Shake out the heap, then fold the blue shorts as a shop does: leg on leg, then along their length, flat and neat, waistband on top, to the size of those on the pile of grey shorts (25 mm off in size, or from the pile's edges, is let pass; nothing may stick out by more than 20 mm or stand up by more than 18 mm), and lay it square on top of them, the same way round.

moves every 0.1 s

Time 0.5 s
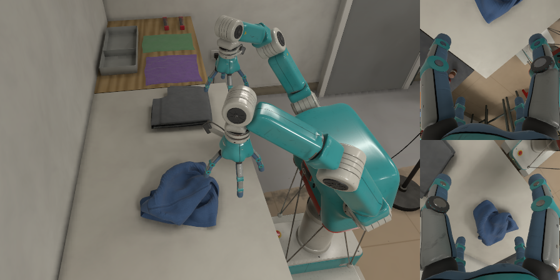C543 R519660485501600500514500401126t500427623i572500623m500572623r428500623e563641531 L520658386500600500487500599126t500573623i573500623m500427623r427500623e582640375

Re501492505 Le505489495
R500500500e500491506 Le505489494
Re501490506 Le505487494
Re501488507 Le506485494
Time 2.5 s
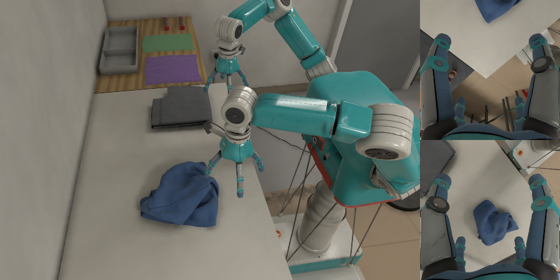C543 R519660485501600500514500401126t500427623i572500623m500572623r428500623e564608542 L520658386500600500487500599126t500573623i573500623m500427623r427500623e590604366

R501498500e498485502 Le499484499
Re498487501 Le499486499
Re499490501 L501498500e499490499
R501498501e499492501 Le499492499
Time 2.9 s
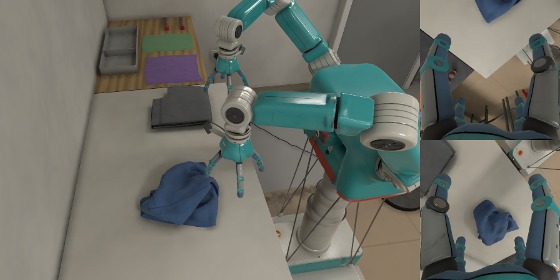C543 R519660485501600500514500401126t500427623i572500623m500572623r428500623e564602542 L520658386500600500487500599126t500573623i573500623m500427623r427500623e589598365

Re499494500
R501497500
hold
Re500498500 Le500498500
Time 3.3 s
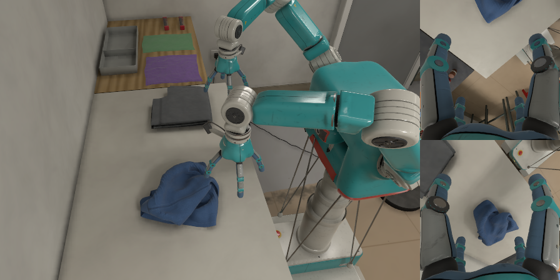C543 R519660485501600500514500401126t500427623i572500623m500572623r428500623e563601542 L520658386500600500487500599126t500573623i573500623m500427623r427500623e589596365

hold
hold
hold
hold
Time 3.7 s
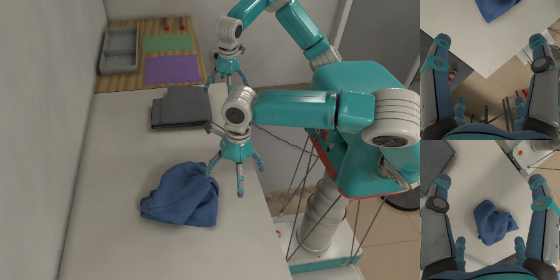C543 R519660485501600500514500401126t500427623i572500623m500572623r428500623e563600542 L520658386500600500487500599126t500573623i573500623m500427623r427500623e589596365

B501500500
B508500500
L501498500 B520500500
B534500500
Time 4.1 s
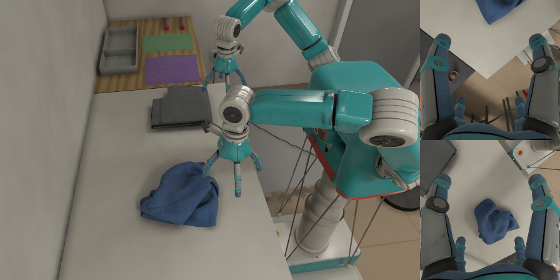C543 R516659484500600500514500401126t500427623i572500623m500572623r428500623e559600542 L517658386499600500487500599126t500573623i573500623m500427623r427500623e585595364

B545500501
B554500501
B559500501
B560500501
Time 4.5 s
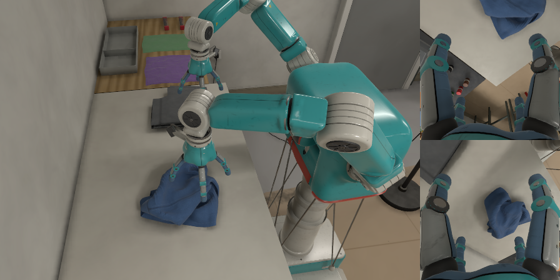C543 R494660481501600500514500401126t500427623i572500623m500572623r428500623e537600539 L495658383500600500487500599126t500573623i573500623m500427623r427500623e563595361

B557500502
B550500502
B539500501
R504497501 B526500500
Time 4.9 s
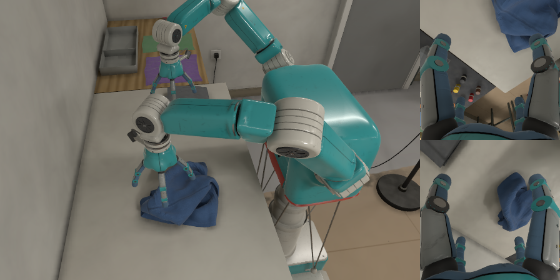C543 R472660478501600500515500401126t500427623i572500623m500572623r428500623e516600536 L473659379500600500487500599126t500573623i573500623m500427623r427500623e543595358

hold
hold
hold
hold
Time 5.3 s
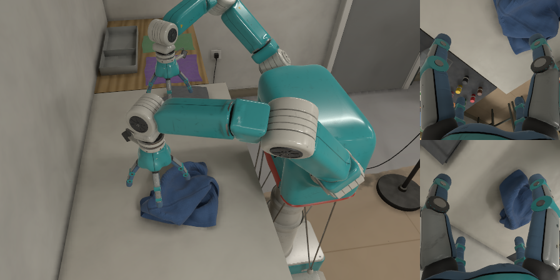C543 R470660477500600500515500401126t500427623i572500623m500572623r428500623e513600535 L472658379500600500487500599126t500573623i573500623m500427623r427500623e540595358

hold
hold
hold
hold
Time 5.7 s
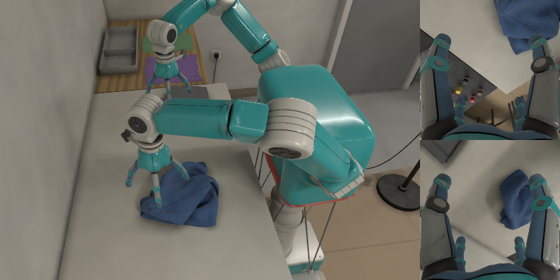C543 R470660477501600500515500401126t500427623i572500623m500572623r428500623e513600535 L471658379500600500487500599126t500573623i573500623m500427623r427500623e540595358

hold
L498508506t500496500i496500500m500504500r504500500e494505499
L495516512t500488500i488500500m500512500r512500500e488510498
L493521516t500488500i488500500m500512500r512500500e484515497
